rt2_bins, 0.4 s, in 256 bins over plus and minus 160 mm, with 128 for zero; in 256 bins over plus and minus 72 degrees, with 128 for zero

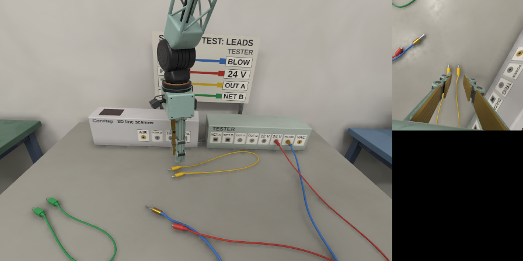R 439 -661 82, -3 0 -100, 29 -96 -1, 40. Camera 411 -67 507, -5 -87 -49, -100 3 5

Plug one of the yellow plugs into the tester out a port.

0 131 129 114 128 128 129 198
